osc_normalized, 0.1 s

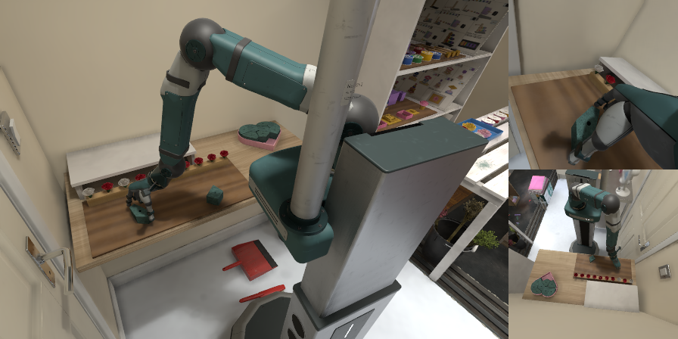R 389 464 46, -14 21 -97, 84 55 0, 65, tips 15 -8 124, 15 101 125, 6 43 74. Base. Camera -331 417 734, 70 -36 -61, -41 -91 6

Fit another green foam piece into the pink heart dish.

[0.000, 0.000, 0.000, 0.000, 0.000, 0.000, -0.28, 0.000, 0.041, -0.002, 0.000, -0.041, 0.000, 0.000, 0.000, 0.000, 0.000, 0.000, 0.000]
